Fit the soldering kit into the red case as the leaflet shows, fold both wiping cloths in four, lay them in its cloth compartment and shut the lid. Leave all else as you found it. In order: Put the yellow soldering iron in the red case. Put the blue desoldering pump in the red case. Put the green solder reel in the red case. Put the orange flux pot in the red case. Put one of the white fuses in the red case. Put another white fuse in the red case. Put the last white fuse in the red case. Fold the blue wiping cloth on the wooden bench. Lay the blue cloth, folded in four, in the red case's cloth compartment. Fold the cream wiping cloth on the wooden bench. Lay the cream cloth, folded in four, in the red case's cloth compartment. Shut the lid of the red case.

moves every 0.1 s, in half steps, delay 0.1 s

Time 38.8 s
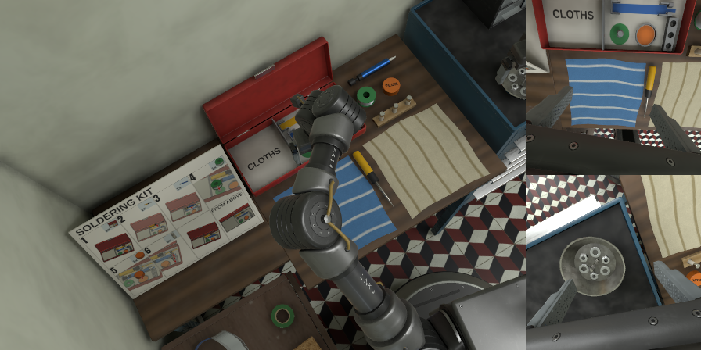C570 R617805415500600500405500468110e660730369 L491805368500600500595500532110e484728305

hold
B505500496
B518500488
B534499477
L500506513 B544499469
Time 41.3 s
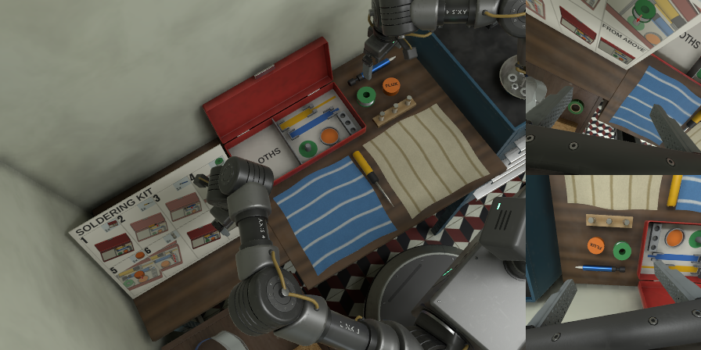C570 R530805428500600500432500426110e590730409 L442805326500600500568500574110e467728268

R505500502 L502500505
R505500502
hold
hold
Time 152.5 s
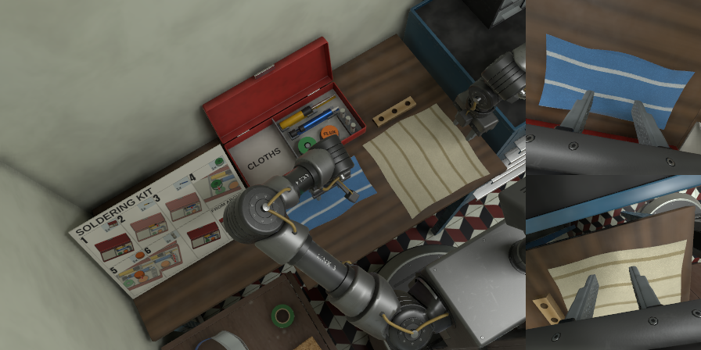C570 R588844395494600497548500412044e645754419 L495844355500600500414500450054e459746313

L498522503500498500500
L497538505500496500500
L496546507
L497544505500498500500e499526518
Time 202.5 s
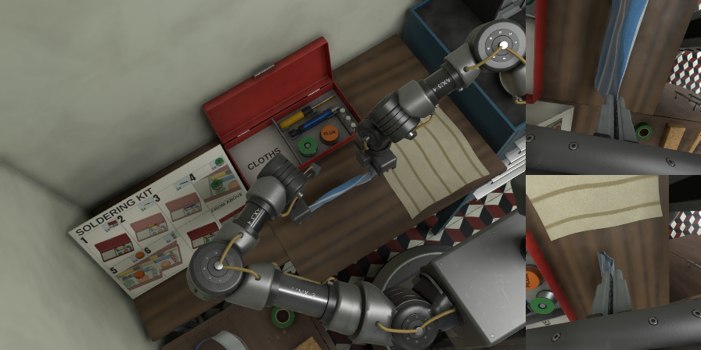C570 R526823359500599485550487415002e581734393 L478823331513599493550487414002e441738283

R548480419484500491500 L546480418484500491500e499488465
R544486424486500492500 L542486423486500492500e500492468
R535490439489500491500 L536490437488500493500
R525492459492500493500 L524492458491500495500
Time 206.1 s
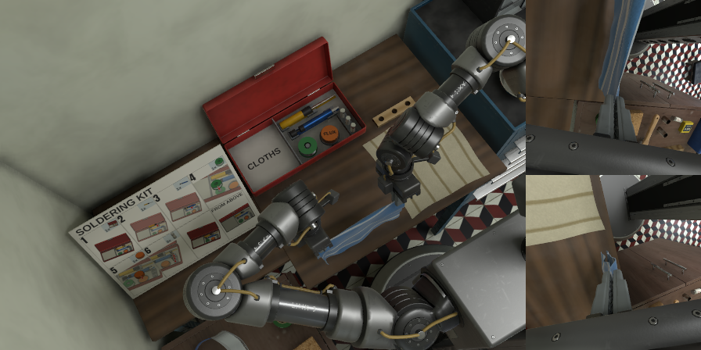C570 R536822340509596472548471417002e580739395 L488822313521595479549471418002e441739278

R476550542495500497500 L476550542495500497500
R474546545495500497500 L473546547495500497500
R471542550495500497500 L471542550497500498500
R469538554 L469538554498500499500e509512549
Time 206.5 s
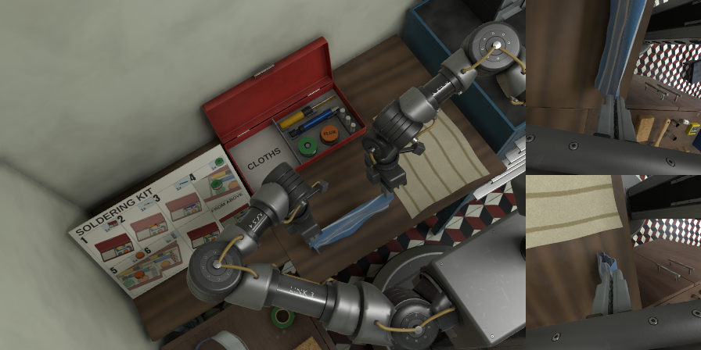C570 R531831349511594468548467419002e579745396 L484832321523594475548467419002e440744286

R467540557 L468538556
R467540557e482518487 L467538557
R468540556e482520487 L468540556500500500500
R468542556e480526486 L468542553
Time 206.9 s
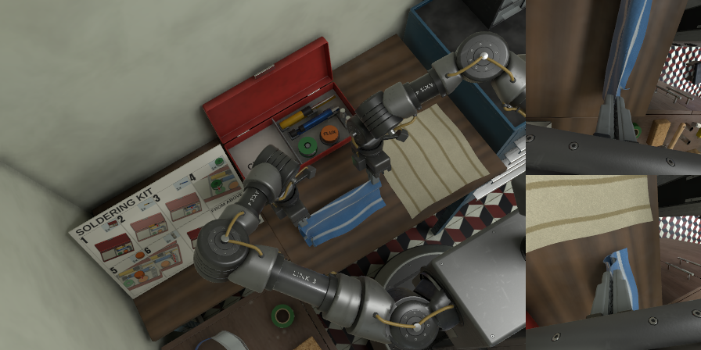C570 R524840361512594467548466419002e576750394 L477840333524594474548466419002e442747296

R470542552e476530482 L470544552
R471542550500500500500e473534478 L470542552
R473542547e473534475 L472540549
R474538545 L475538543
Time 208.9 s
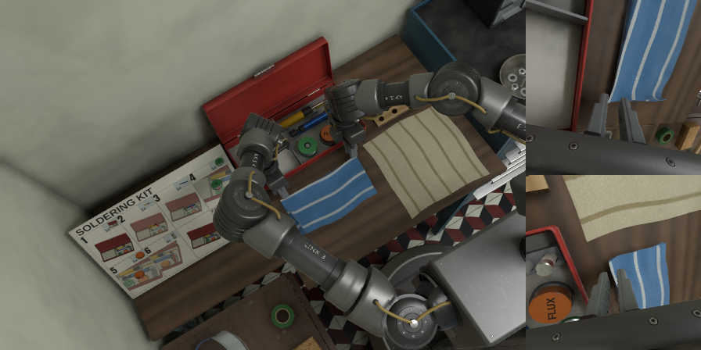C570 R514845383511594468548467418013e567756386 L465845355521594475541468415016e452751317

R589480514510502506500e594448593 L545480498514560499500
R607496517512500507505e608460594 L551498499519572499508e510472503
R610500517510500506500e606472581 L551502499519574499500
R608500516510500506506e604478568 L551502499519576499507
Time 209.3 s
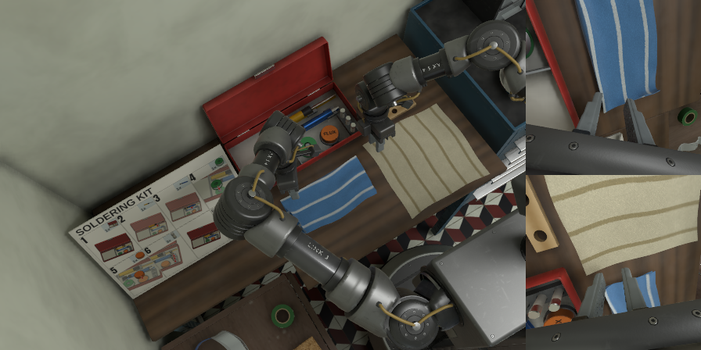C570 R535842387506597476548477416024e588747405 L475842355510597479495479402031e454744317

R609502514512500507500e602478556 L550504496519576499500
R609502514512502507505 L551502499520574497507
R609502514510502506500 L553502500520574497500
R611504515510500506505 L551502499519572499506
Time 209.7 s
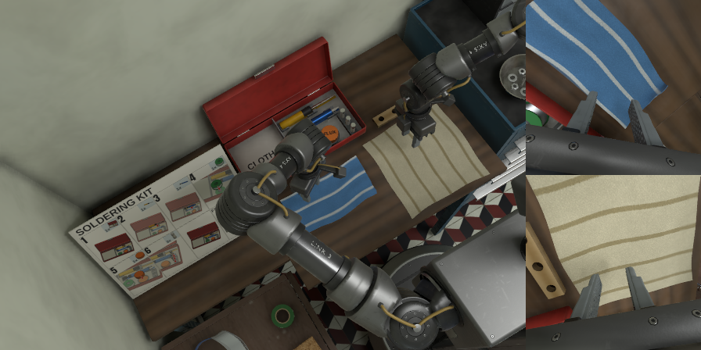C570 R555843390500599484548486414035e605744413 L485843355502599488448491415045e455742318

R610504517513500505500e596484525 L548502500516564500500
R604502515513500505504 L539500499513550498503
R594500512510500503500 L528500500508534498500
R575500510507500504500 L514500499504518500500
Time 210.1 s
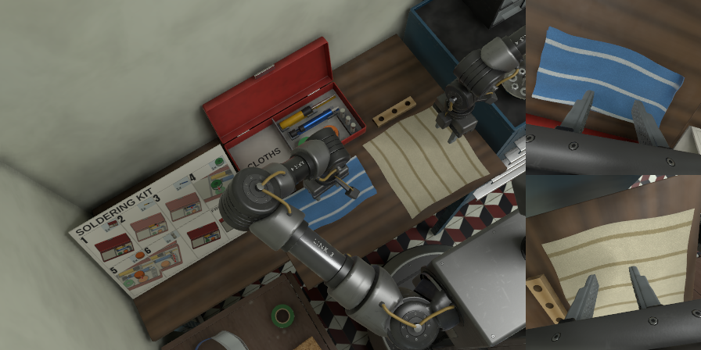C570 R580843393495600494549497413044e631742420 L495843355500600499415500447054e457740320

R549502507505500503500 L504502500503508499500
R528502504
hold
L498500499
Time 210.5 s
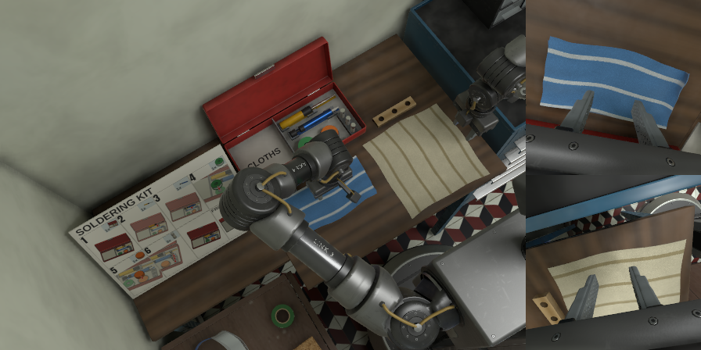C570 R588844394494600497549500413044e638742421 L496843355500600501413501450054e457741320

hold
hold
L502510501499498502500
L500522500500498500503e506512513
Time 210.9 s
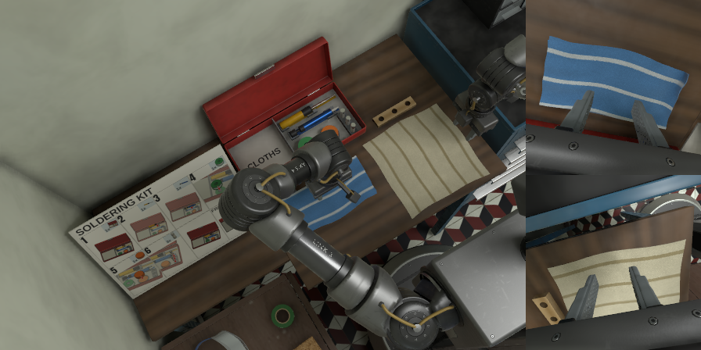C570 R588844394494600496549500413044e638742421 L496844355500600500414500449054e457741320

L500538500500498500500
L502548501500498500500
L502546501
L502536501e495538509
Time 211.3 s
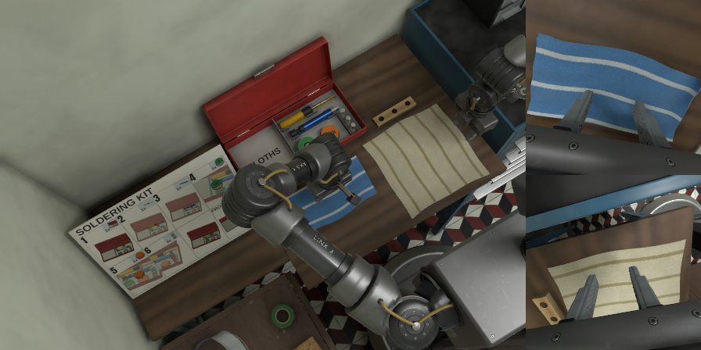C570 R587844394494600496549500413044e638742421 L496852355500600500414500448057e457746323

L500526500e492538502
L501520498500500500489e491532500
L500510500
L500504500500500500477
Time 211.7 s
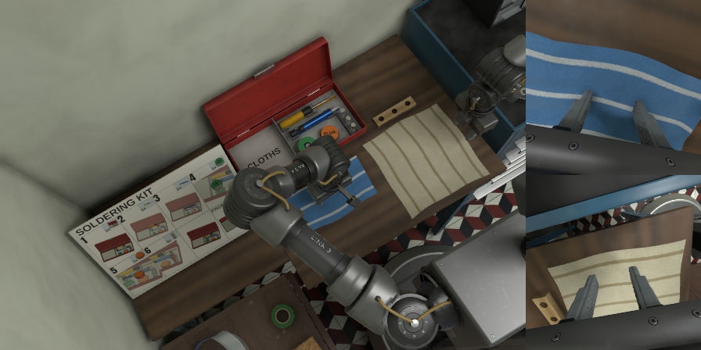C570 R587843394494600496549500413044e638742421 L496857355500600500414500448057e456753324

hold
L500504500500500500490
L500504500500500500490
L500504500500500500490
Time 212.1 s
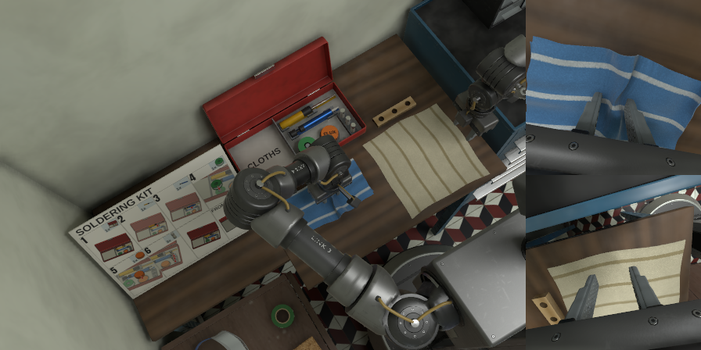C570 R588844394494600496549500413044e638742421 L496857355500600500414500448026e456753324

L500504500501500498490
L500504500501500498490
L500504500500500500492
L500504500500500500493
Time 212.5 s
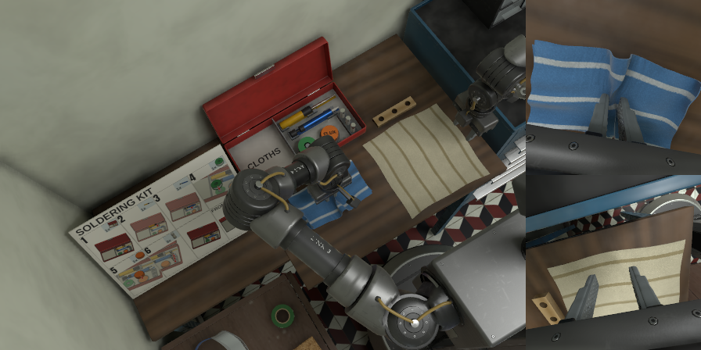C570 R587844394494600496549500413044e638742421 L496857355500600500414500448010e456753324

L500506500500500500495
L500506500500500500495
hold
hold
L501494498
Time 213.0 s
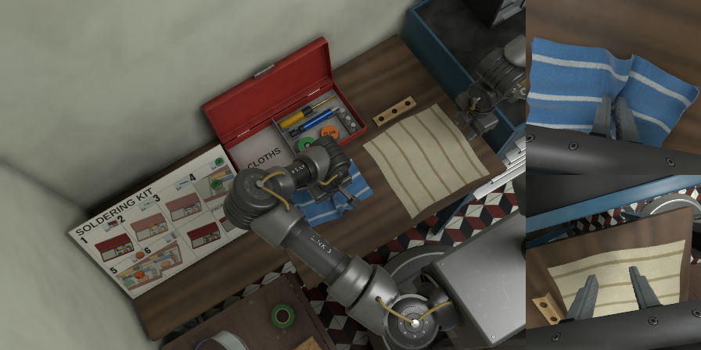C570 R588844394494600496549500413044e638742421 L496857355500600500414500448008e456753324

L501482498
L500470500
L500458500
L500460500
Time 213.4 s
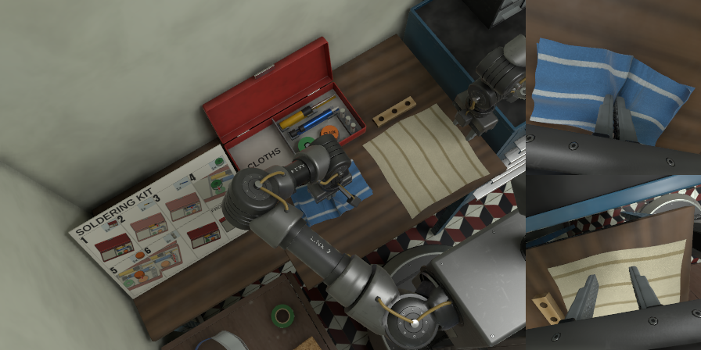C570 R587844394494600496549500413044e638742421 L496853355500600500414500448004e456749322

L500470500
L500486500
hold
hold
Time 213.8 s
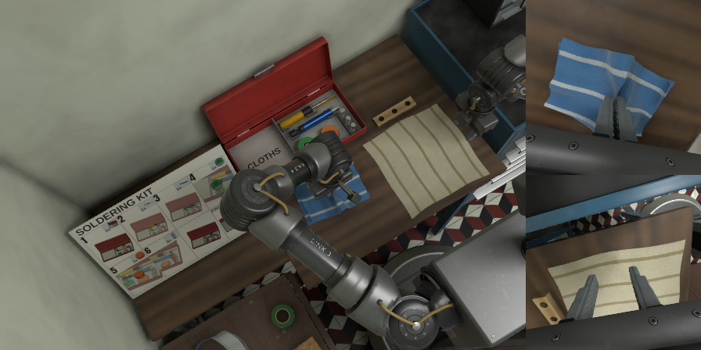C570 R587844394494600496549500413044e638742421 L496847355500600500414500448004e456746321

hold
hold
hold
L500490500
L500478500
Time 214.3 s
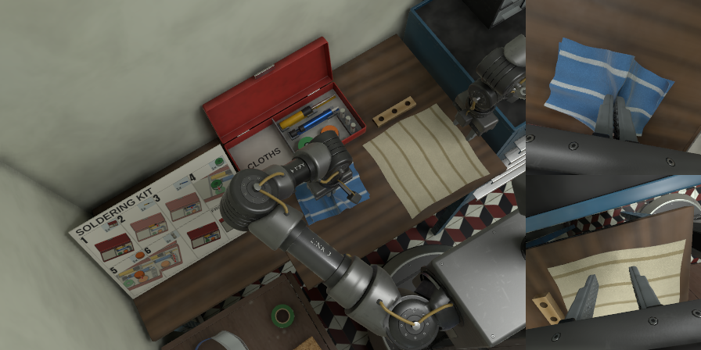C570 R587844394494600496549500413044e638742421 L496847355500600500414500448004e456746321

L501460498
L501448498
L500442500e506454481
L500442500e506456481
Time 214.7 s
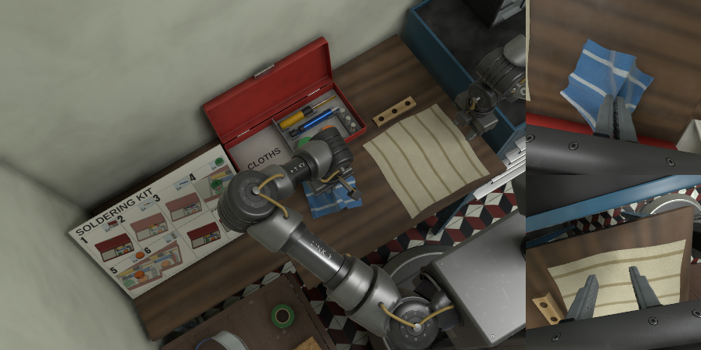C570 R587844394494600496549500413044e638742421 L496837355500600501414500448004e456738318

L500440500e506456478
L500444500e505460480
L500458500e504470484
L500470500
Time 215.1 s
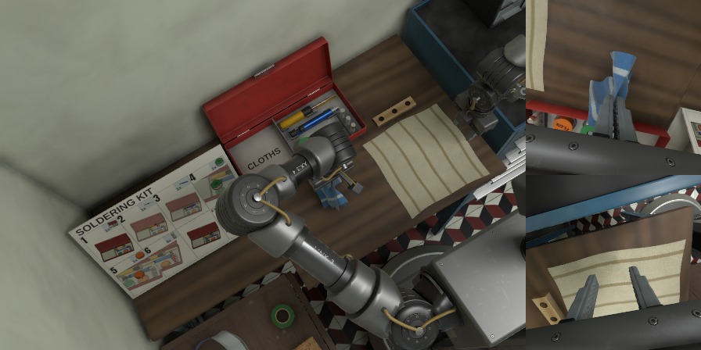C570 R587843394494600496549500413044e638742421 L496826355500600501414500448004e457732314

hold
L500496500
hold
hold
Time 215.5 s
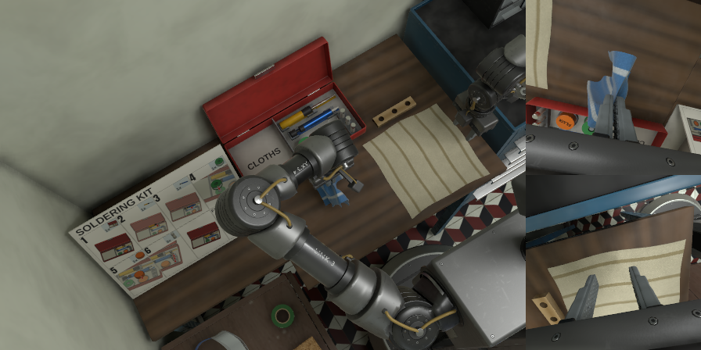C570 R587844394494600496549500413044e638742421 L496823355500600500414500448004e458729313

hold
hold
hold
hold
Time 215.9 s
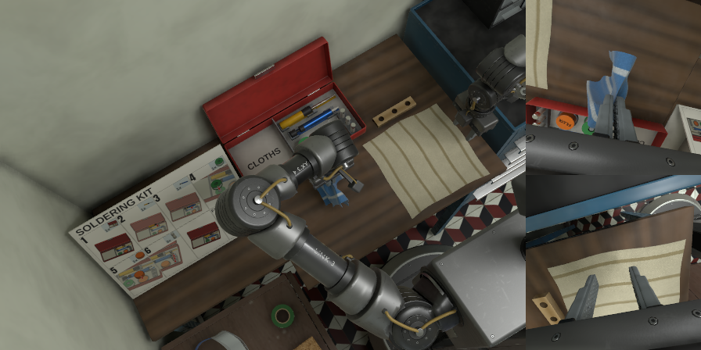C570 R587844394494600496549500413044e638742421 L496823355500600500414500448004e458729313

hold
hold
hold
hold
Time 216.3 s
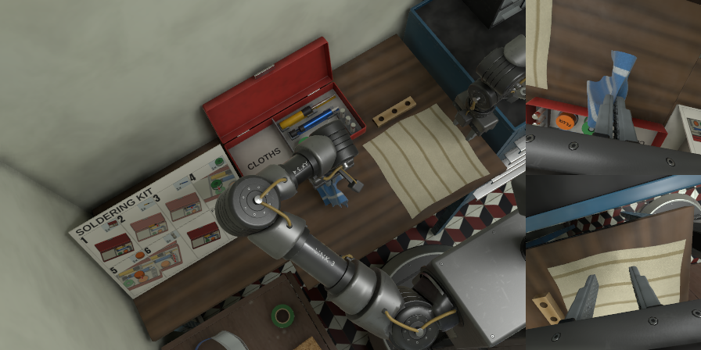C570 R587844394494600496549500413044e638742421 L496823355500600500414500448004e458729313

hold
hold
L494500499500508500500
L487500499500518500500
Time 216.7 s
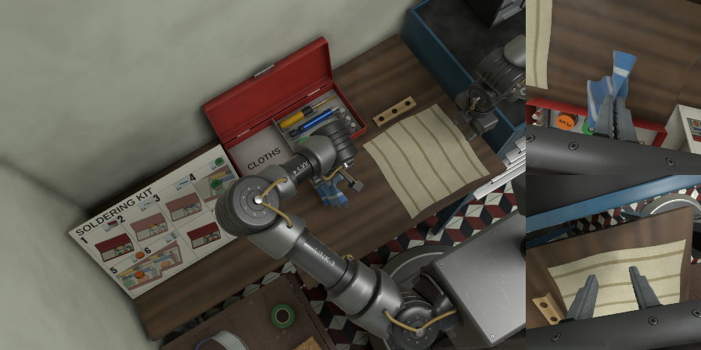C570 R587844394494600496549500413044e638742421 L496823355500600500414500449004e458729313

L478498499500534500500
L471498498500550500500
L467498497500562500500
L462498499500570500500e488496477
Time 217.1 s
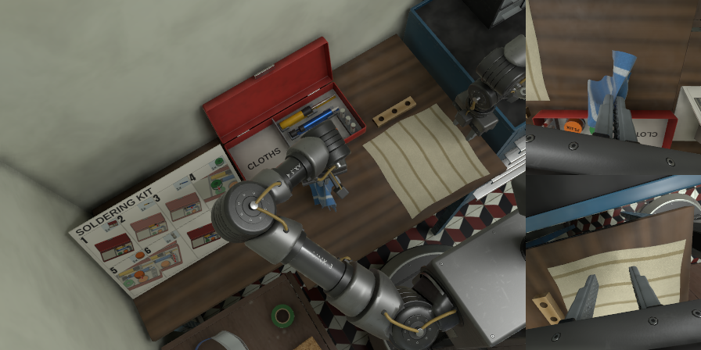C570 R587844394494600496549500413044e638742421 L491823354500600500403500476004e456729310

L460500498500576500500e490494478
L461498496500574500500e490498478
L460498498500576500500e490498478
L460498498502576501500e491498479
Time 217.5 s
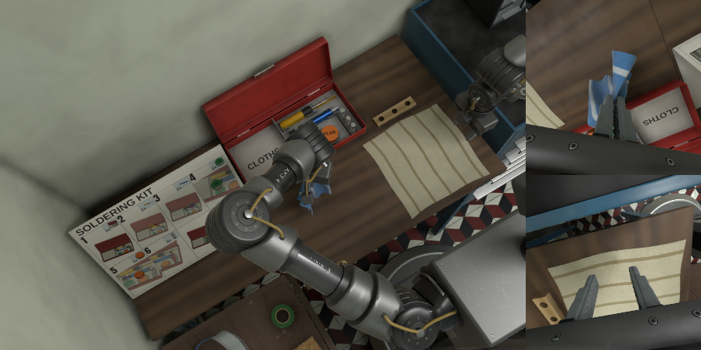C570 R587844394494600496549500413044e638742421 L481823354500600500407500537004e453729304

L462500499502574501500e492498482
L461502501500570500500
L456506512500562500500
L453512526500554500500e491526508
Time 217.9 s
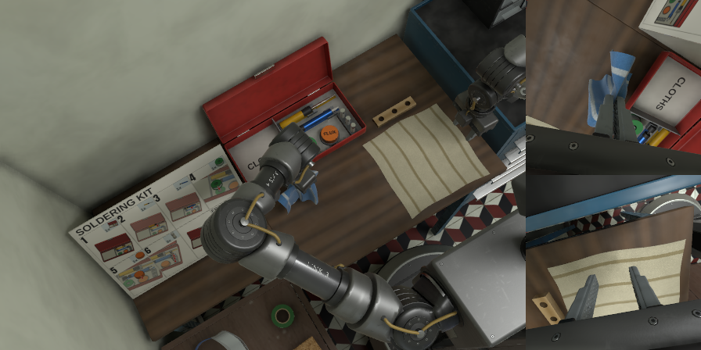C570 R587844394494600496549500413044e638742421 L473823354500600500433500574004e452729302

L457520542500532500500e497532526
L462526554
L466530559501502503500
L469530558502502504500
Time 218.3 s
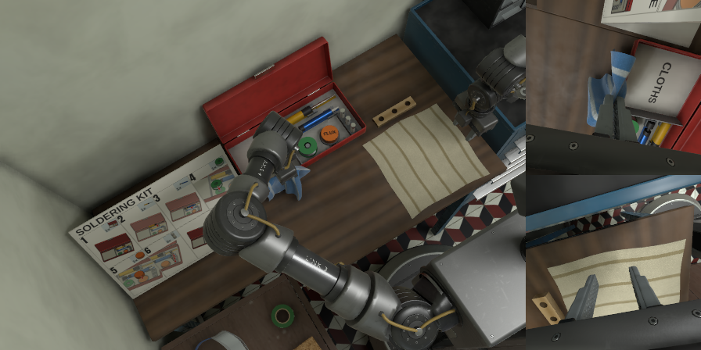C570 R587844394494600496549500413044e638742421 L463829365501600500449500586004e452735309

L466530559505500503500e507540541
L465530558505500503500e506544538
L466534556507500504500
R500500500 L468534556509500505500
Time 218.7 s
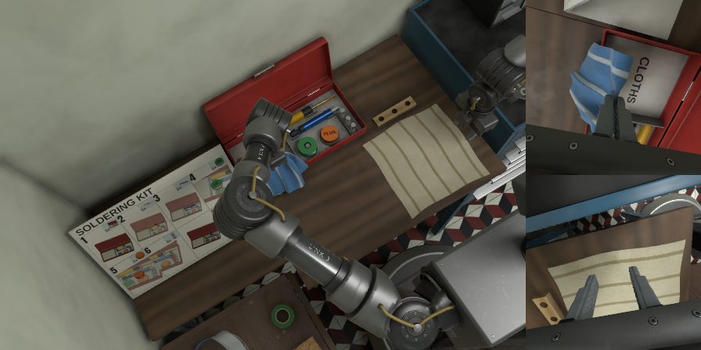C570 R587844394494600497549500413044e638742421 L456836378499600503449497586004e454744318

L472534553509500505500
L472534549510500506500
L474536545510500506500
L476538539510500506500
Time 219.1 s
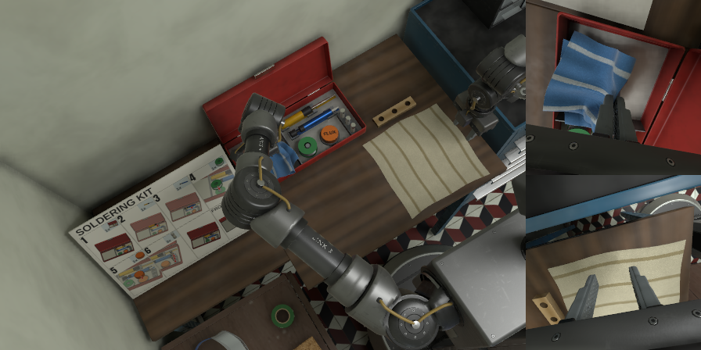C570 R588844394494600496549500413044e638742421 L450843388495599510450489586004e457751324

L482538531510500506500
L486536524509500505500e498540508
L490530517507500504500e497536505
L493524512505500503500e500522504
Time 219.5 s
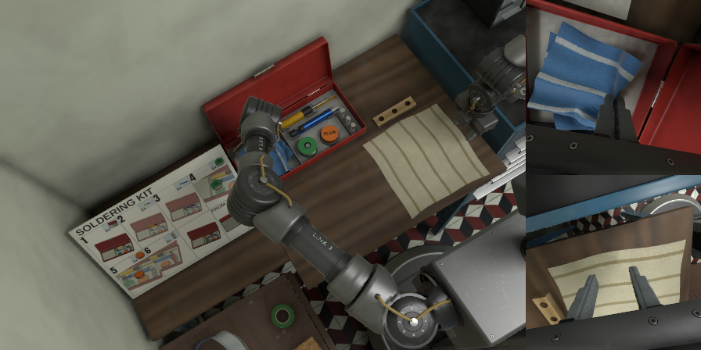C570 R588844394494600496549500413044e638742421 L447850394492599515450483585004e457756326

L496512507e499514502
L499504502e498506499
hold
hold
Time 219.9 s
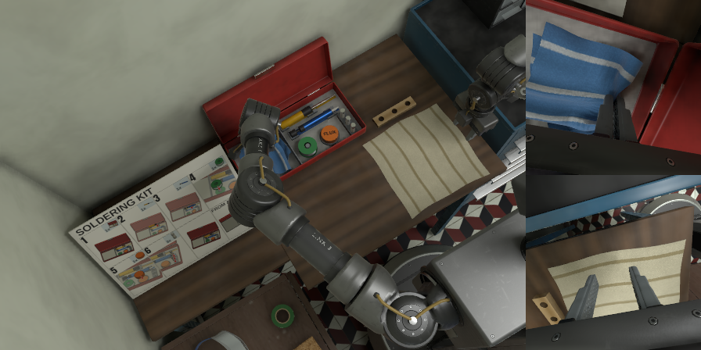C570 R587844394494600496549500413044e638742421 L446853395491598516450481585004e457760327

L498500503502500501518
L496500507
L493496512
L491492516
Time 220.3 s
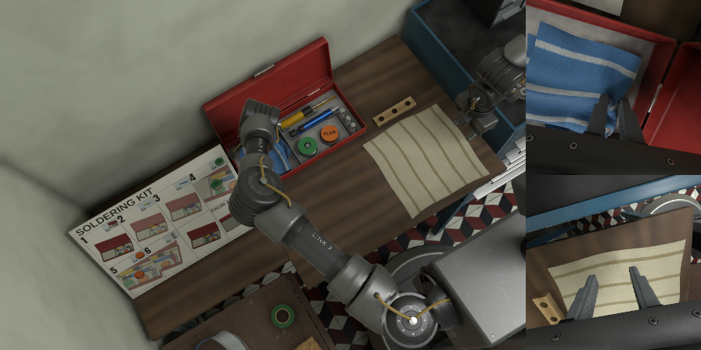C570 R587844394494600496549500413044e638742421 L445853396491598517450481585022e458760328

L493484512
L497472505
L500446500
L502424497500498500500
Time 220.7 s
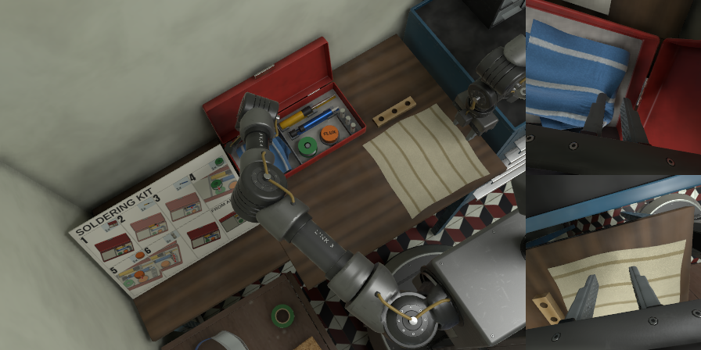C570 R587844394494600496549500413044e638742421 L444846398491598517450480585022e459756328

L512408495498490499500
L525410493499478497506
L549438487500458491500
L566474478500440488506
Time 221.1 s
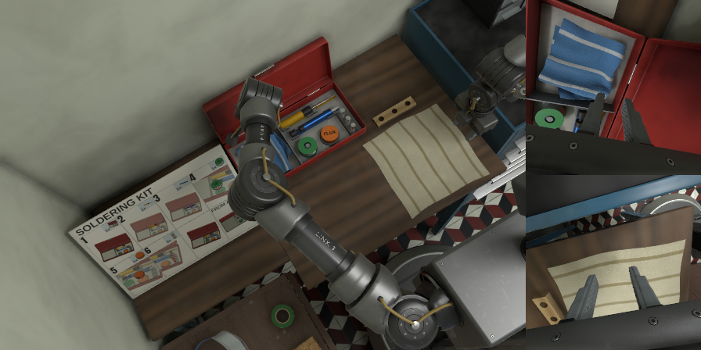C570 R588844394494600496549500413044e638742421 L448830397490598516440481578028e460747327

L575494474501430487500
L577500475501428487504e500490496
L576500476501426487500e507480499
L577500477501424487505e510482503
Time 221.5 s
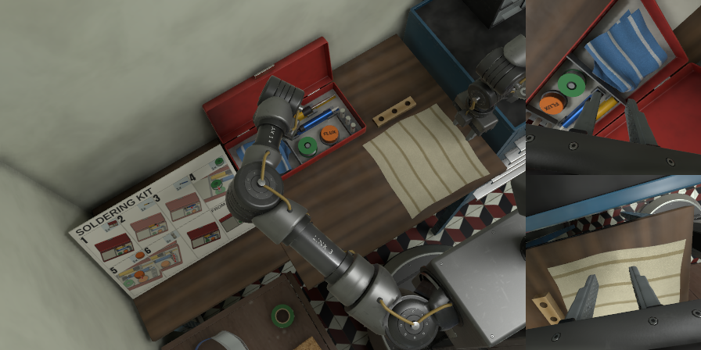C570 R587844394494600496549500413044e638742421 L466828391493599512406489531035e459744325

L576500476501426487500e508486502
L577500475501426487504e508486502
L578500476502426485500e507492504
L581500475501424487500e511490509
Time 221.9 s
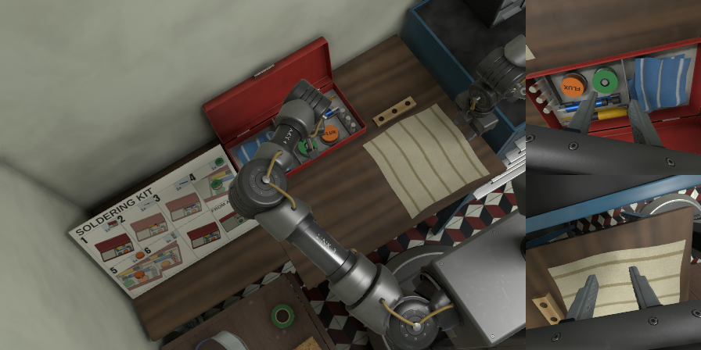C570 R587844394494600496549500413044e638742421 L483828386496599511403499477044e461741325

L582500473500424488500e515492513
L586500475499424490500e520494518
L583500476497426489500e528486523
L579500474496424491500e530486524
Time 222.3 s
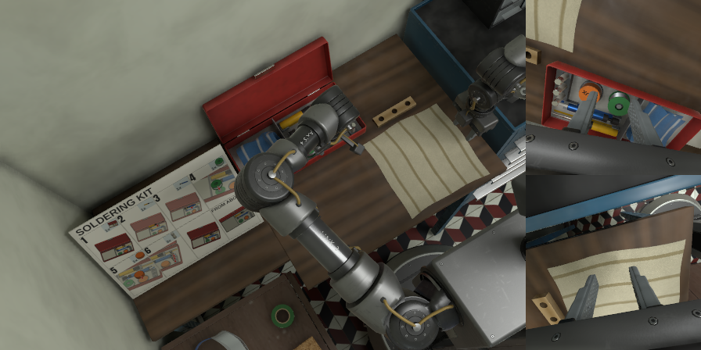C570 R588844394494600496549500413044e638742421 L498828381498600509424505435044e464740328

L578500473496424491500e527498525
L575500474494426490500e525508526
L576500476494424490500e529500526
L575500478495426493500e536488525
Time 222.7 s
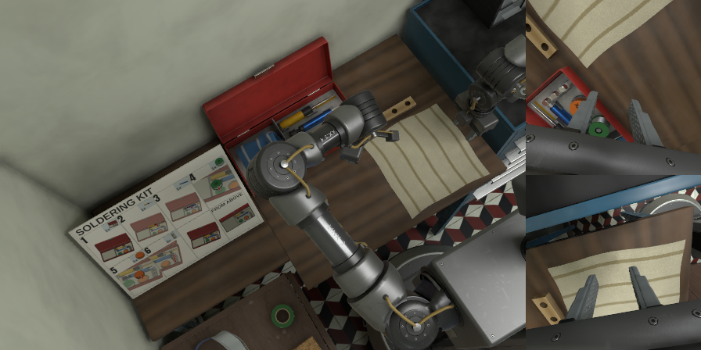C570 R587843394494600496549500413044e638742421 L515828375501600506471506404044e470739333

L576500476495426493500e536492525
L578502476496424491500e532502525
L576512476496430491500
L567526479495438493500
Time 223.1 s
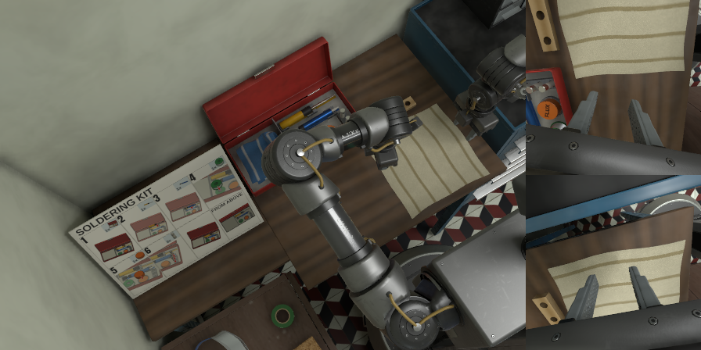C570 R588844394494600496549500413044e638742421 L532829370504600504525503403044e477738339

L542550487496460495500
L519568495499482497500
L504558498
L498536499
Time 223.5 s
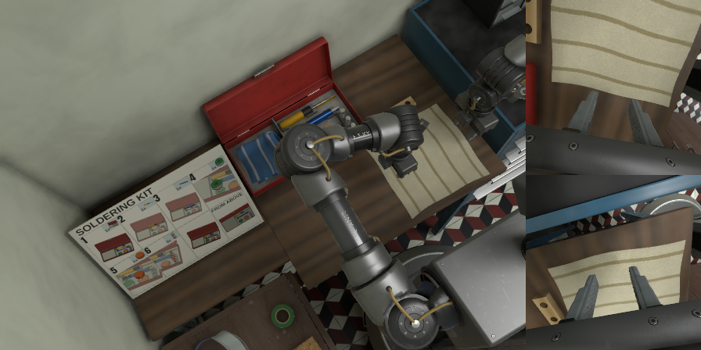C570 R588844395494600496549500413044e638742421 L539841368506600504548500412044e482749346

L500516500
L501506498
hold
hold
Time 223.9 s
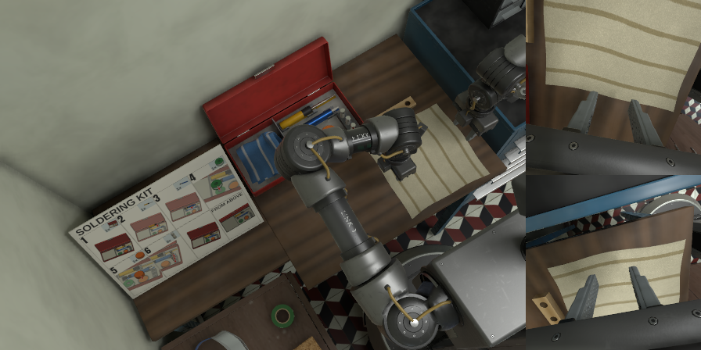C570 R588844394494600496549500413044e638742421 L539843368506600504548500412044e482751346

R500508500 L500508500
R501520498 L500520500
R504536498500502500500 L501534498
R504546498 L501544498
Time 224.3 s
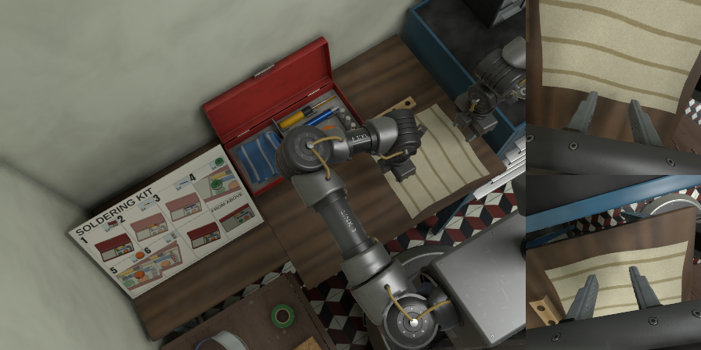C570 R588848394494600497548500412044e637746422 L539847368506600504548500412044e482754347

R504546498e487534506 L499548497
R501540498 L499542497
R501530498 L501530498e504516505
R501520498502500501490 L501520498500500500490
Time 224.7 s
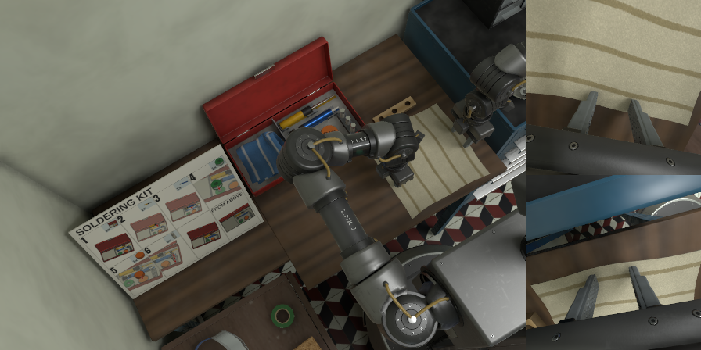C570 R588856394494600496548500412044e635752423 L539856367506600504548500412044e483761348

L500508500500502500500
R500504500500502500490 L502502501500502500478
R500504500498500499490
R499504502500500500490 L499502502500500500490
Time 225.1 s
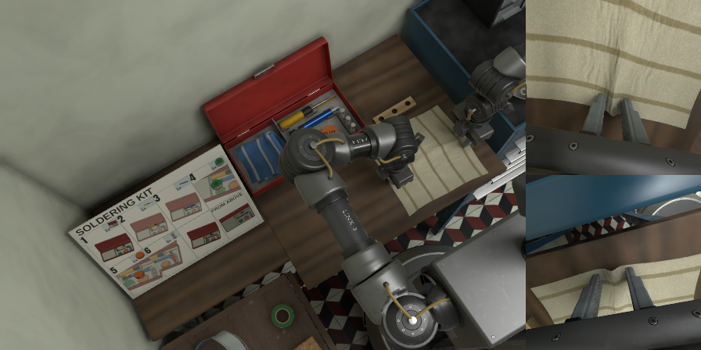C570 R588857394494600497548500412035e635753423 L540857367506600503547500412023e483761349

R499504502500500500490
R500504500500500500490 L500502500500500500494
R500504500500500500490 L500502500500500500494
R500504500500500500492 L500502500500500500495
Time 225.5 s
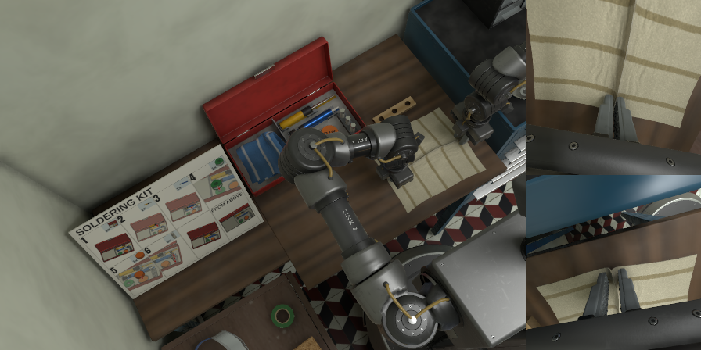C570 R588857394494600497547500412015e635753423 L540857367506600504547500412004e483761349

R500504500500500500493
R500504500500500500495
hold
hold
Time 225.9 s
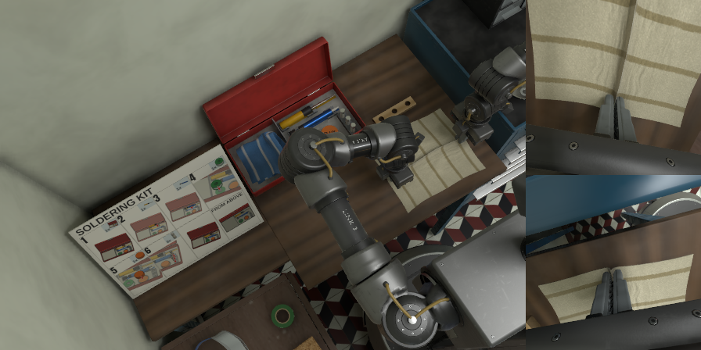C570 R588857394494600497548501412003e634753423 L540857367506600504547500412002e483761349

hold
hold
hold
R500492500497500501500 L500490500498500499500
R502476501496500500500 L498474499
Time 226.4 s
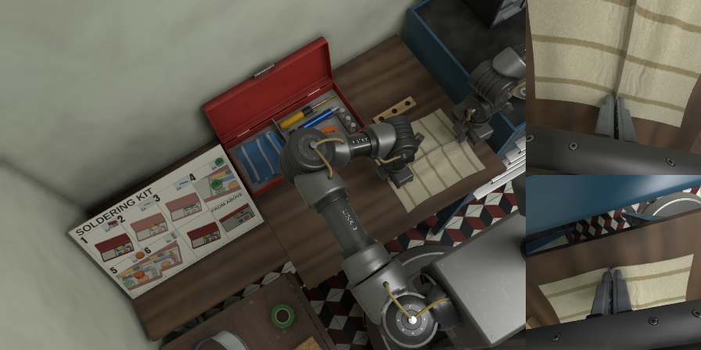C570 R588857394494600497548500412002e634753423 L540857367506600503547500412002e483761349

R503450499495500497500 L499448497497500498500
R502428497495500497500 L500428496493500496500
R502416497493500496500e520430481 L500414496493500496500
R502410497493500496500 L500410496493500496500
